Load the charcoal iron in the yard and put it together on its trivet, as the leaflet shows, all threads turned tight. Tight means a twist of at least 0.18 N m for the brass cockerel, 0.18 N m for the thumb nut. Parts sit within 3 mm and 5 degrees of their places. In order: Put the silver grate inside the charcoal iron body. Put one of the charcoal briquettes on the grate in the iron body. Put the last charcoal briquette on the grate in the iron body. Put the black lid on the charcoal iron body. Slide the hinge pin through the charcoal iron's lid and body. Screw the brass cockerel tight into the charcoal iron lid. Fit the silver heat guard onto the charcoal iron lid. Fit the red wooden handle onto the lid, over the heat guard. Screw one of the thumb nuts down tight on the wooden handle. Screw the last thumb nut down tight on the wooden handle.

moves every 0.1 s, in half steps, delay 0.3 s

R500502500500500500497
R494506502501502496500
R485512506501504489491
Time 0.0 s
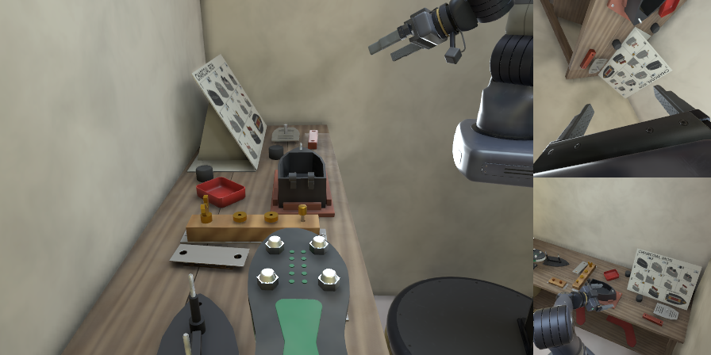C523 R566527488427547550435477427110e661443492

R466522513501506481500
R450536522500508471491
R436546530499508465500
R429550536496508464492
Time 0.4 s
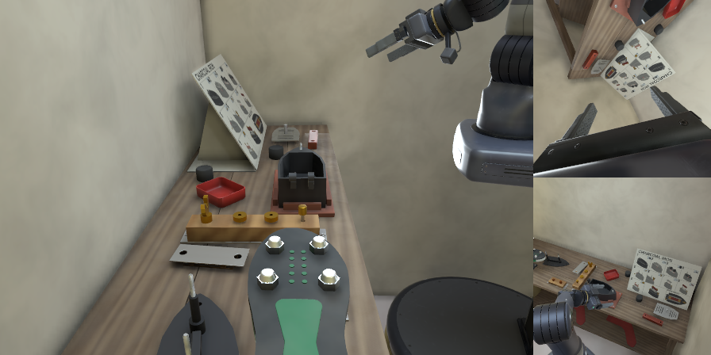C523 R564528488431551552432481429098e659442490

R429552544493506469500
R431552550493504473493
R434550553492502477500
R435550559491502482493
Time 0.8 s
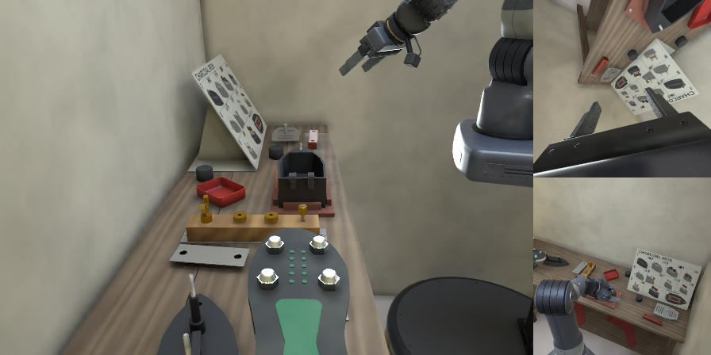C523 R551537494447565554426497433082e641441481

R441550564490502486500
R444550567489500489494
R449548572490500492500
R452548575490500494494
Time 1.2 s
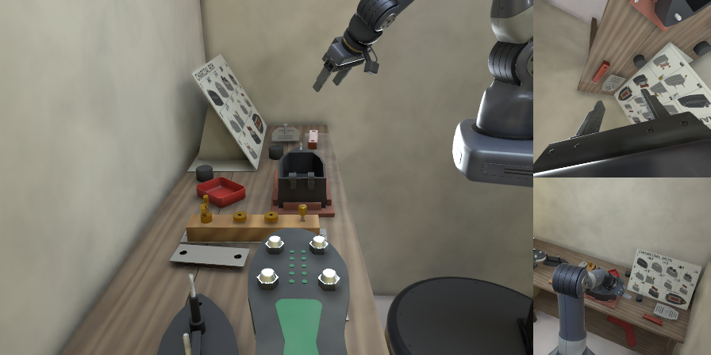C523 R535549508463578550425506434067e620445481

R457548578493500496500
R462546581493500498495
R469544583494500500500
R471544585494500500496
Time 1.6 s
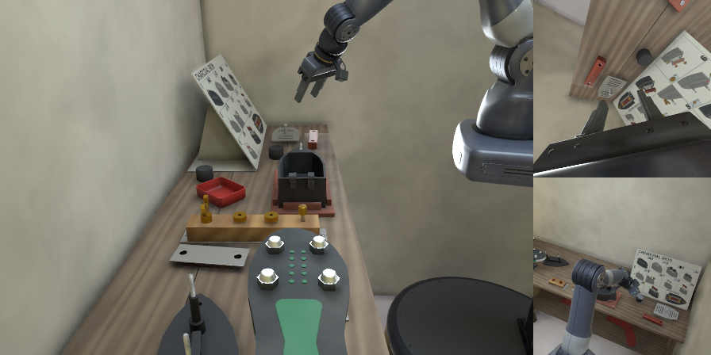C523 R523560524468584544425506434055e605452488

R477542583496500501500
R483542581497500503496
R489536572
R493530564499502502500
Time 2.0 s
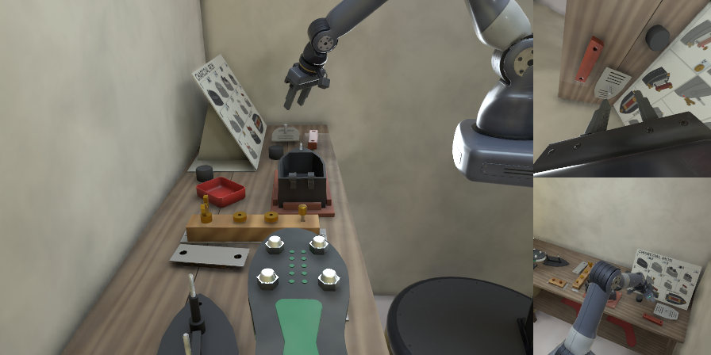C523 R516569542469587539425503434046e594460499

R496524553
R499520542499500502500
R499514527
R501510518501500502497
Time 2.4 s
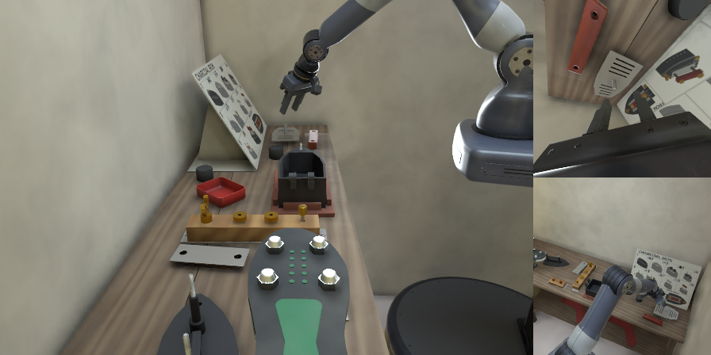C523 R514576556468587538425501434042e589468509

R501506510501500502497
R501502504500500500497
R500500500
hold
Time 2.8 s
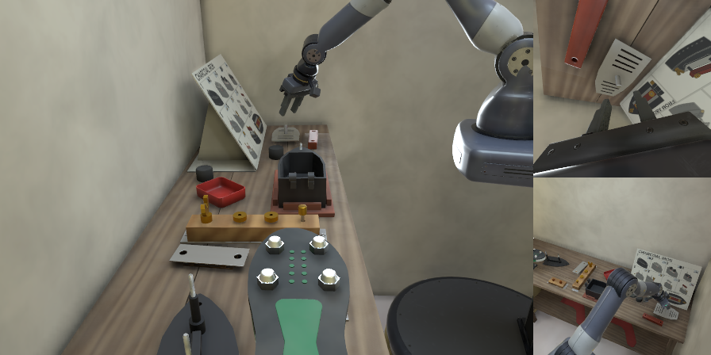C523 R514579564467587537425500434039e587471513

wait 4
R500504500
R501514502
R499526504500500500497
R496542509500502500500
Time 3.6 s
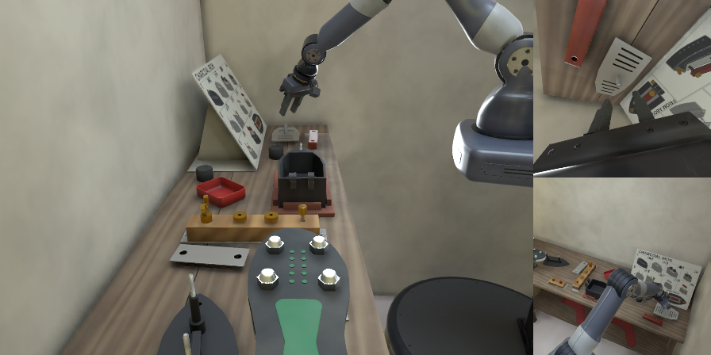C523 R513579564467587537425500434039e587471513

R495554512500502500491
R494550510
R494540508500500500497
R495528505
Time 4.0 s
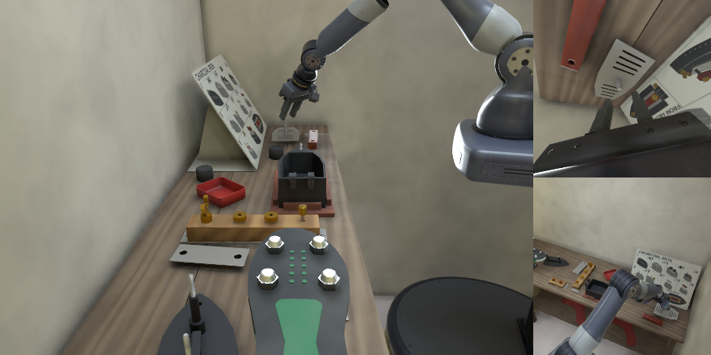C523 R513584565468587538424500435036e585474515

R499518502
R500508500
hold
hold
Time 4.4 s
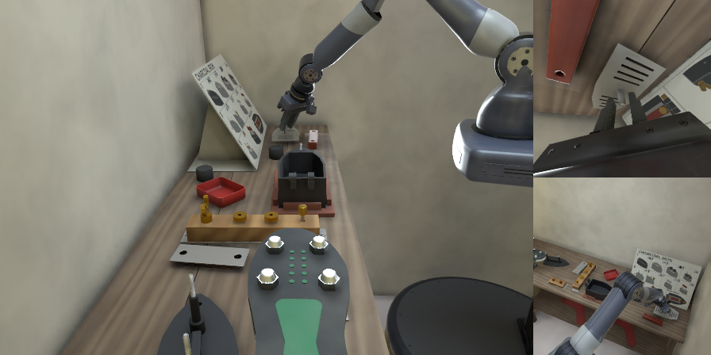C523 R512593567468587538424500435026e581481518

hold
hold
hold
R502502499
hold
hold
R502502499501500502474
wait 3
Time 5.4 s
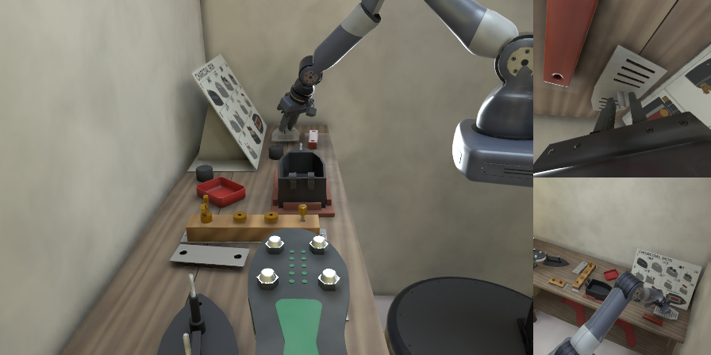C523 R511594567468587538424500435026e580481518

hold
hold
hold
hold
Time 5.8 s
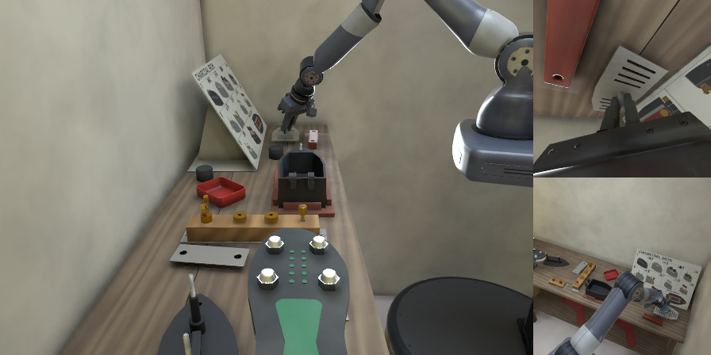C523 R512594567467587538424500435012e580481518

R500488500
R499472498
R502450491
R502434477
R504436445
R505448420
R506458407
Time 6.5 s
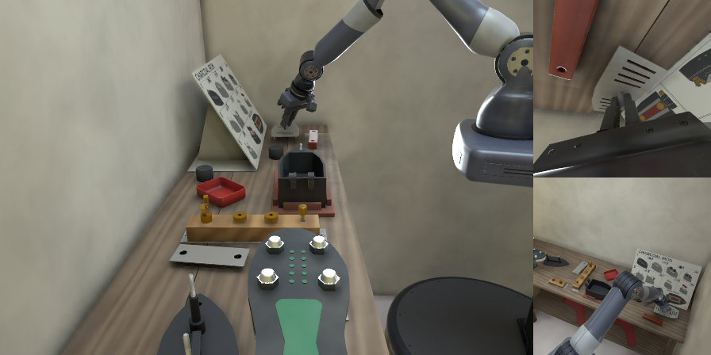C523 R512589566467587538424500435011e583477516

R504464401
R506470399499498498500
R505474397
R507478396500500500500
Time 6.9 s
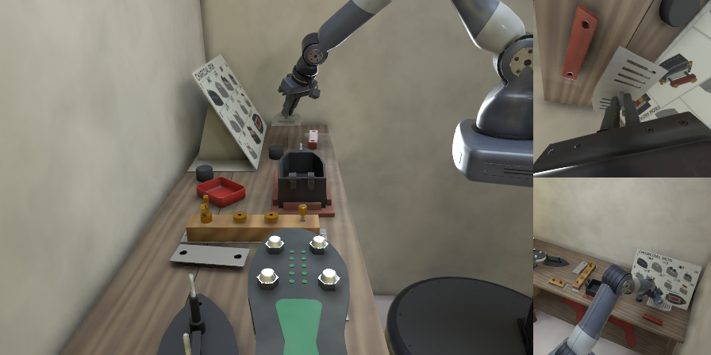C523 R512576550467586538424500435011e588467506

R507480396
R505482397
R505484399
R505484397500498500500
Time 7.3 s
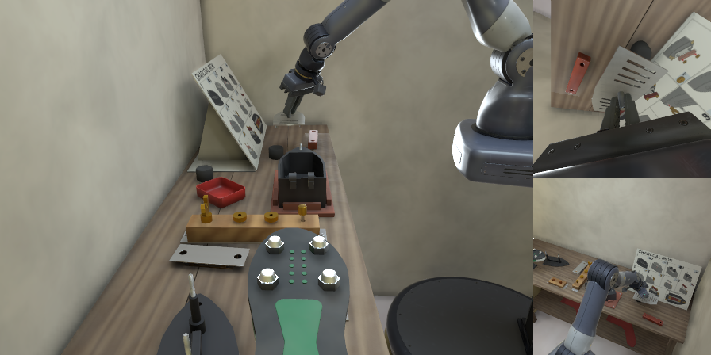C523 R513571531467587538425500434011e591461494

R507486396
R505490397
R505492397
R505494397
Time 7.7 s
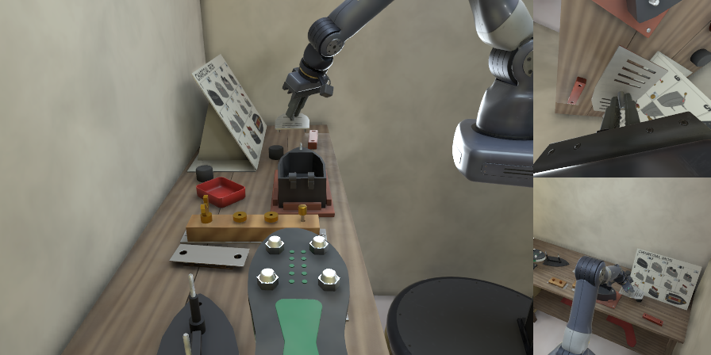C523 R514567508467587538424500434011e595458483

R505498397
R504502401
R506508407
R504510418
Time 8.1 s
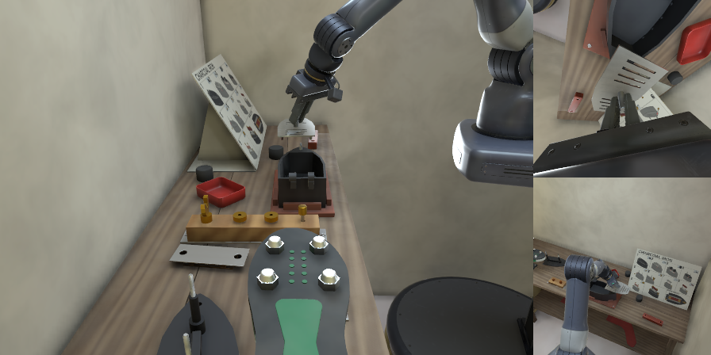C523 R515565485467586538425500434011e596458472

R504512432
R503514449
R503516466
R502518485
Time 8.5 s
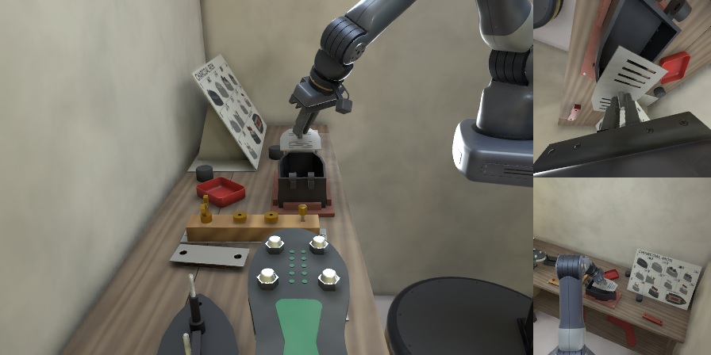C523 R516566462467587538425500434011e595460463

R501514496
hold
R502502501
hold
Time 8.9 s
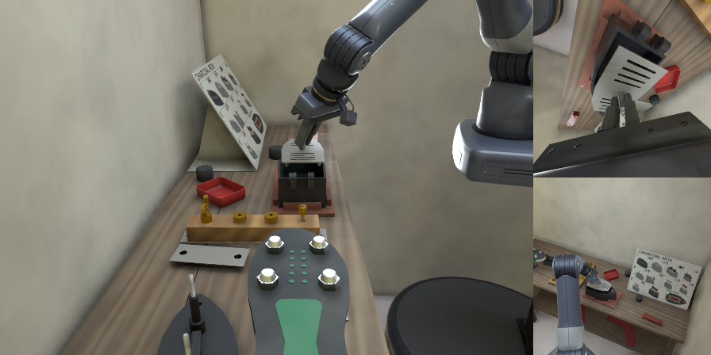C523 R516569454467587538425500434011e593463458

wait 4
R501500502
hold
hold
hold
R500506500
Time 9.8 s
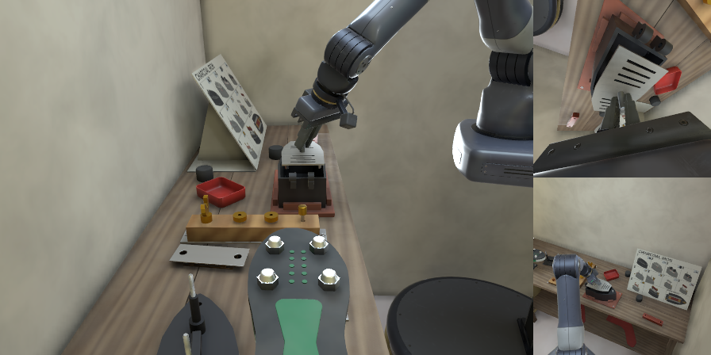C523 R516570454467587538425500434011e593464458

R500514500500498500500
R500522500
R500526500
R500532500
R500536500
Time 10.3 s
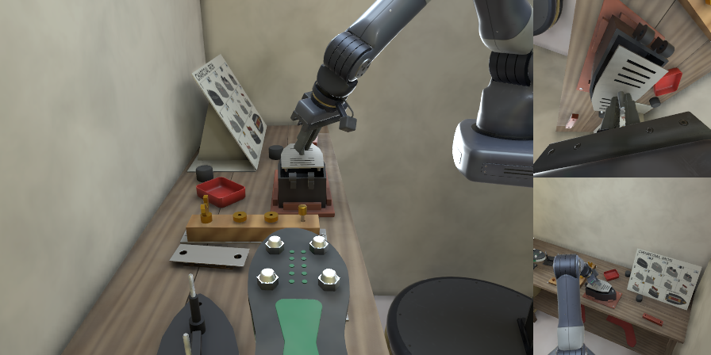C523 R516572454467587537425500433011e592464458

R502538499
R501542502
R499542502
R501542504
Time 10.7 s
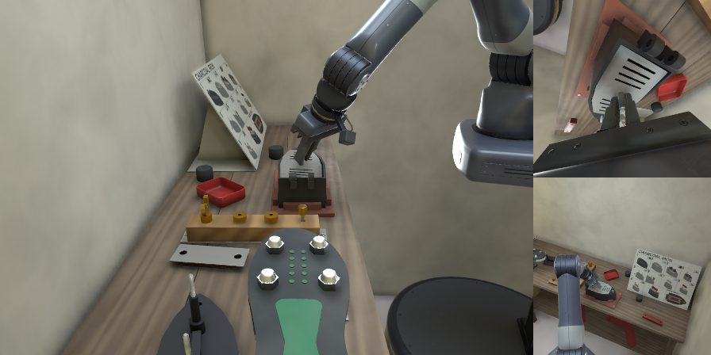C523 R516579453467586538426502433012e589468456

R501544504
R501538504
R501534504
hold
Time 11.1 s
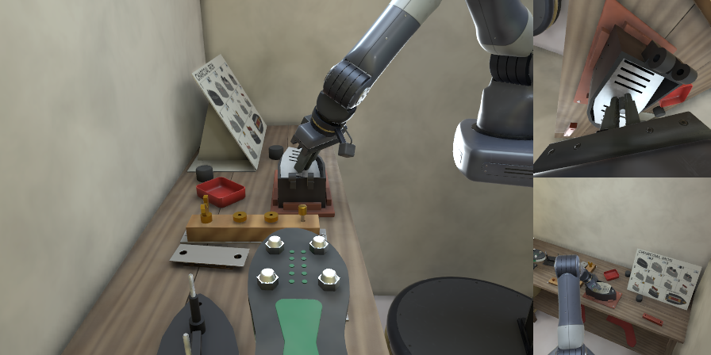C523 R516584453467586539425502434012e586471454

hold
R502524506
R501512504
R501498504498500501500
R501482502
R501468502495500497500
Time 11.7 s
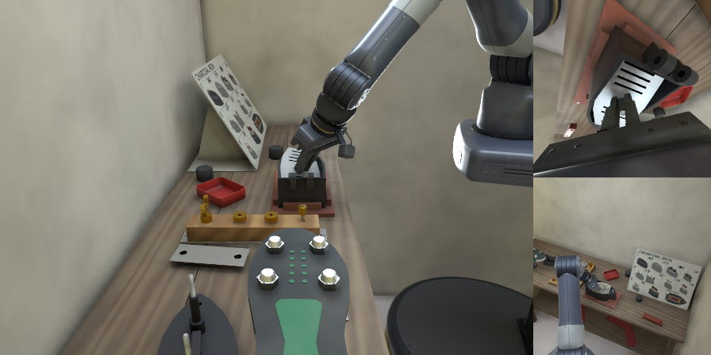C523 R516584453467586539425502434012e586471454

R502468499492502494500
R502482499487504489500
R502492499481504484500
R500496500477504484500
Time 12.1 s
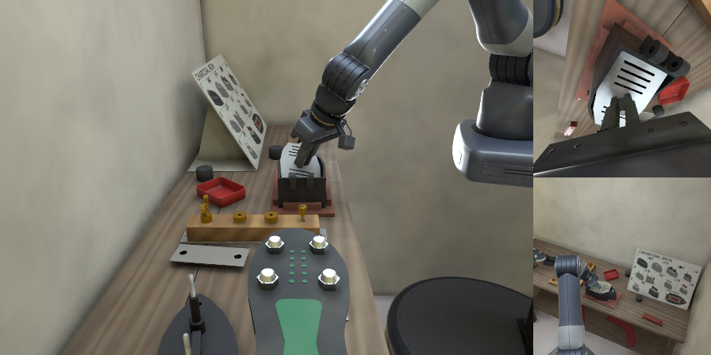C523 R516581453468587538425501434012e588469455

R499498498477506484500
R502498499479506485500
R502498499482504486500
R502498499485502490500
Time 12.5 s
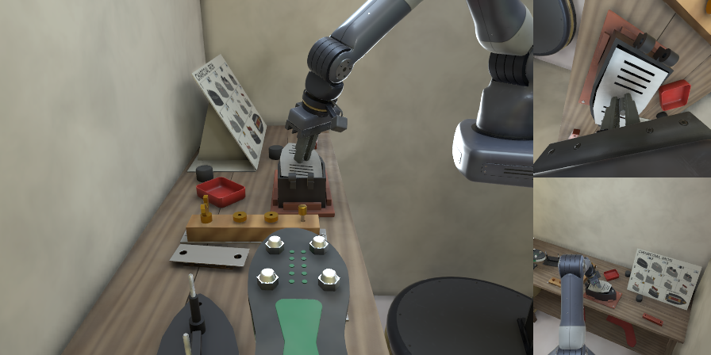C523 R516578453479594526424500436012e588467460

R502498499490502492500
R502500501493502496500
R501500502495500497500
hold
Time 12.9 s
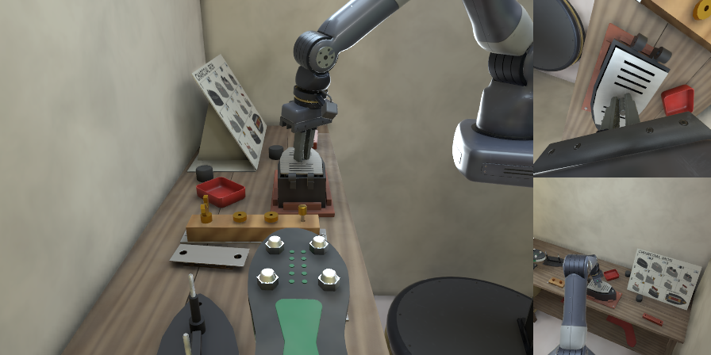C523 R516577452490599512421499438012e586468464

hold
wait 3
R502504499501502498500
R502506499
R502510499
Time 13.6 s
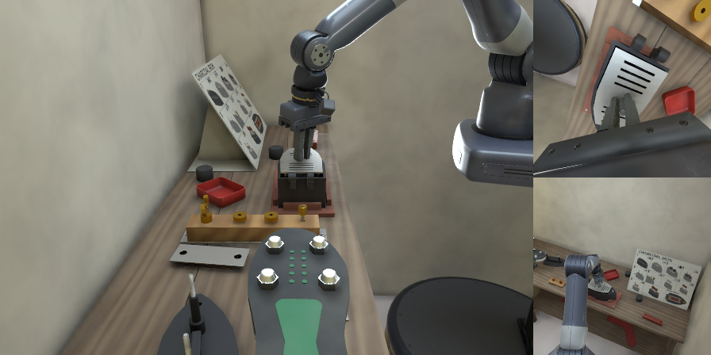C523 R516577452492599509421499438012e585468465

R502514501
R502520501
R501522502
R502528501
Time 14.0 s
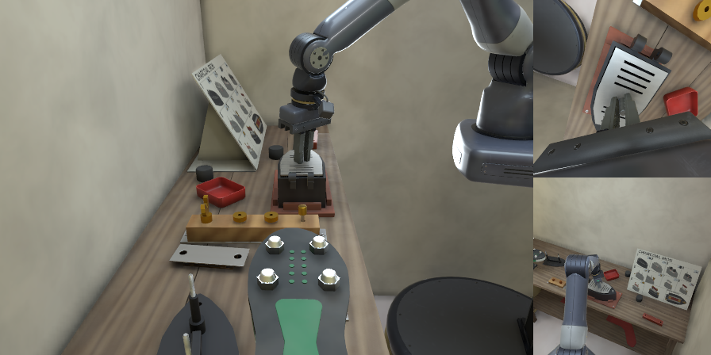C523 R516579452493599510421500439012e584469465

R502532499
R500534500
R500532500
R500522500
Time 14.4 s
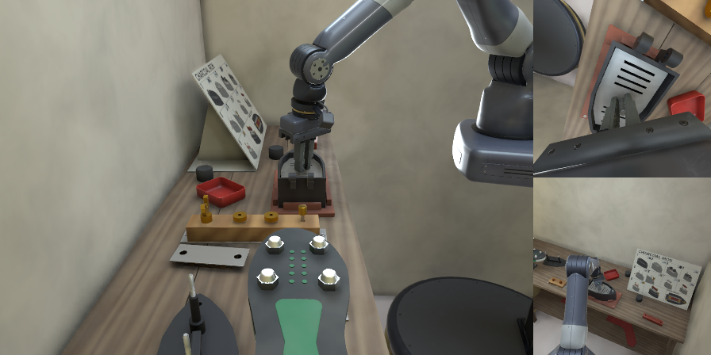C523 R516585452493599510421500439012e582471464

R502514501
R502508501
hold
hold
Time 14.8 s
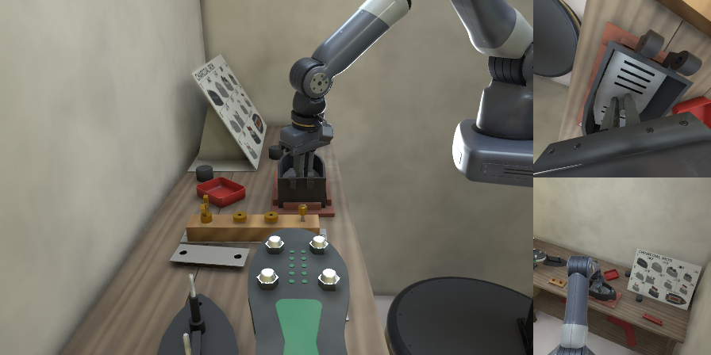C523 R516591452493599510421500439012e580475463

R500500500500500500500
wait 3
R502502501500500500512
hold
hold
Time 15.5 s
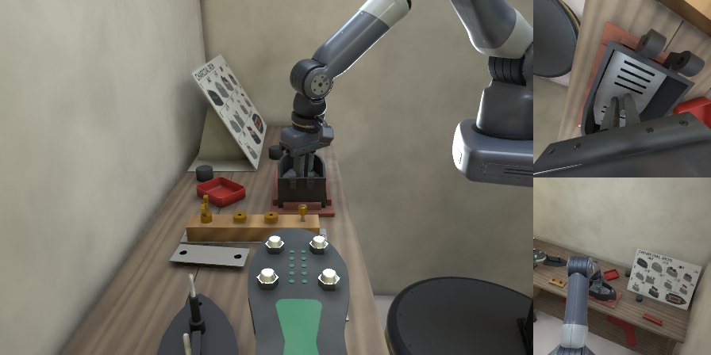C523 R516591452493599509421500439012e579475463

hold
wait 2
R502490499
R502476499501500498500
R502454499
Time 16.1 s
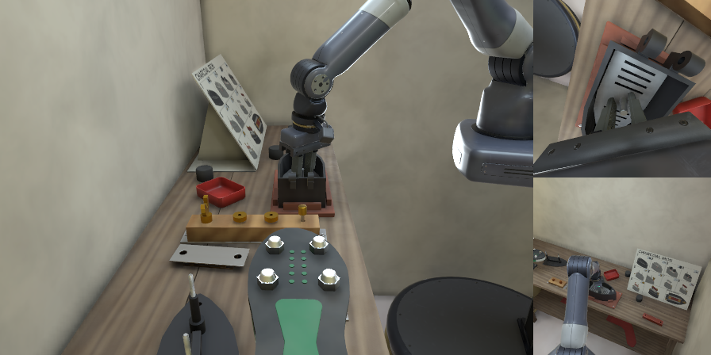C523 R516591452493599509421500439024e579475463

R502434501501502502500
R499424519497516511500
R493434541493532519500
R488450563487544527500
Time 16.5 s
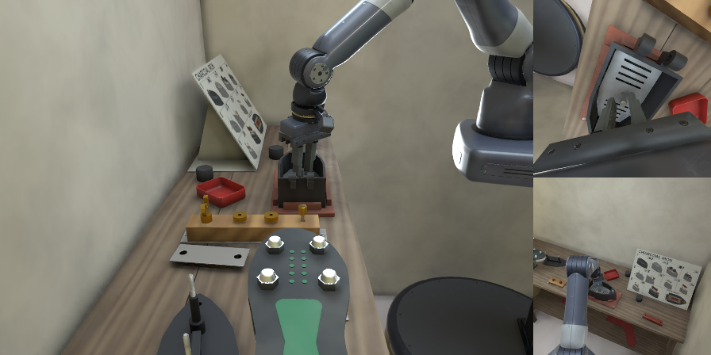C523 R517583452493599510421501439024e582472464

R486466576484552531500
R483474583480556532500
R483478583475556532505
R485484583472556528500
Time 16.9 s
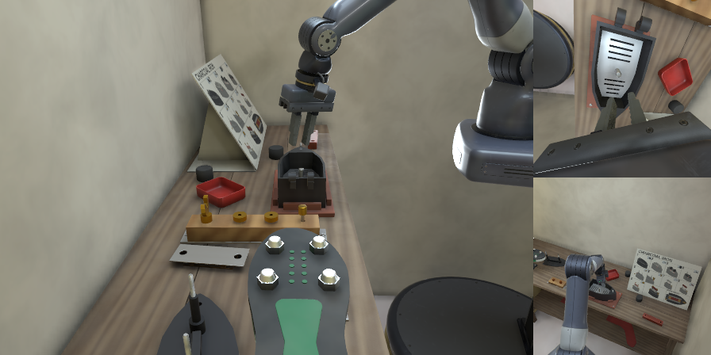C523 R515571460482598507411487457024e591462470

R486492585469556523508
R486504585465554516500
R488512584461554511510
R490524584460552505500
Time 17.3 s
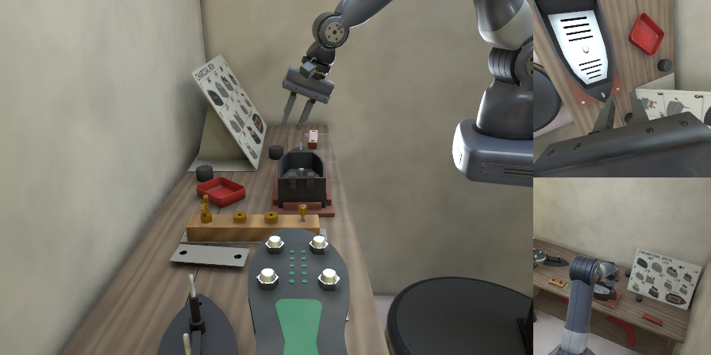C523 R511566480460592501409460508033e597456480

R492532583458550499511
R491538579459548495500
R492538569462544492508
R496536559466536491500
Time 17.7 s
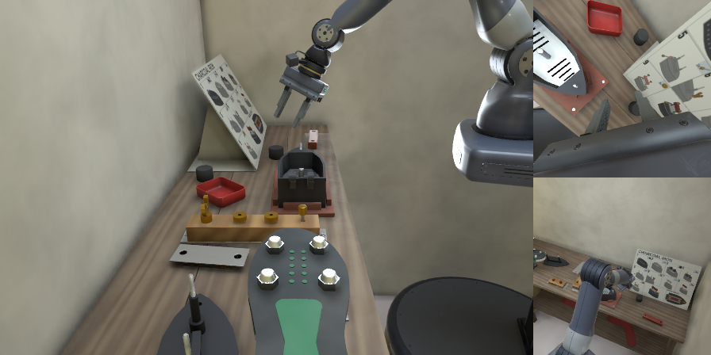C523 R509568496453588494421462549046e596458491

R497530551471530491504
R497526542478526494500
R496520530484520494500
R498512521490512494500
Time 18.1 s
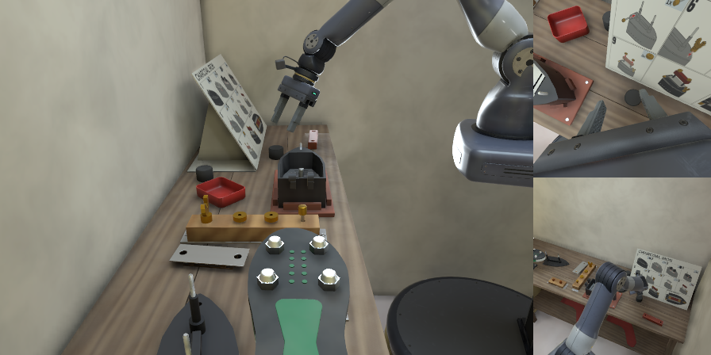C523 R507577514454587482444488582066e589465502

R499508513493508498500
R502504506
hold
hold
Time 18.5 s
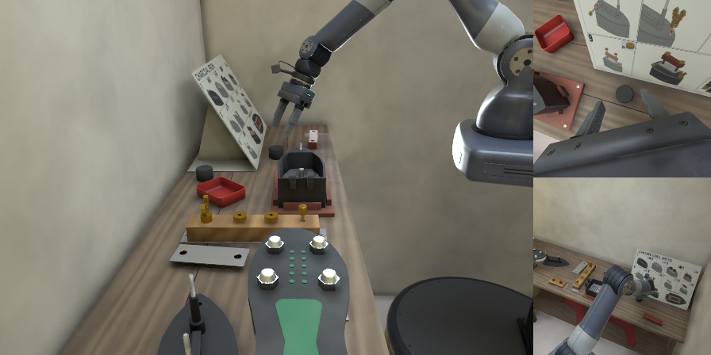C523 R506580520455587478455499589067e587469509

hold
hold
hold
R501502498
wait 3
